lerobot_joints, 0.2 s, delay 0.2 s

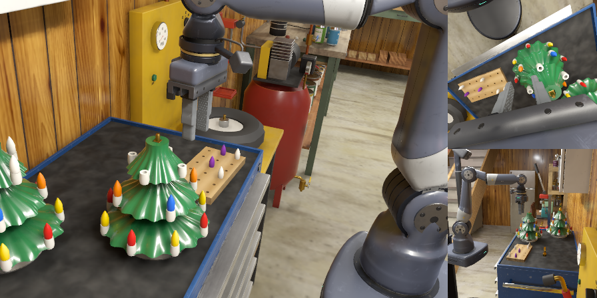R joints -27 17 73 0 90 25, 430 193 221, 0 0 -100, -4 100 0, 36. Torso joints 524. Base. Camera 89 762 529, 40 -79 -46, -87 -49 9
{"j1.pos": -27.4, "j2.pos": 17.4, "j3.pos": 72.8, "j4.pos": 0.1, "j5.pos": 89.6, "j6.pos": 25.1, "grip.pos": 33, "t1.pos": 524.3, "forward.pos": 0.0, "left.pos": 0.0, "turn_left.pos": 0.0}

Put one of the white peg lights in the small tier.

{"j1.pos": -15.7, "j2.pos": 21.3, "j3.pos": 79.9, "j4.pos": 0.3, "j5.pos": 78.7, "j6.pos": 9.5, "grip.pos": 25, "t1.pos": 524.3, "forward.pos": -0.1, "left.pos": -0.3, "turn_left.pos": 0.0}
